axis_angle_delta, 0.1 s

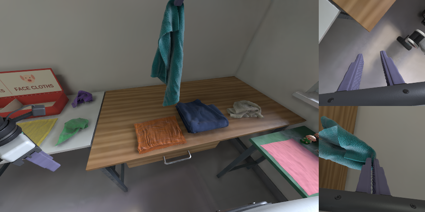R 595 -171 1398, 81 11 -58, 57 7 82, 4. L 371 327 972, 0 0 -100, -65 -76 0, 40. Base. Head -12 42. Camera 152 -17 1369, 73 -15 -67, -21 -98 0

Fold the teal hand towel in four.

right position: -0.1 -0.1 0.0; rotation: -0.42 -0.26 0.87 0.2; gripper: 0.1
left position: 0.1 -0.1 0.0; rotation: 0.76 0.64 0.08 0.1
base: 0.0 0.0 0.7
head: 0.1 -0.1
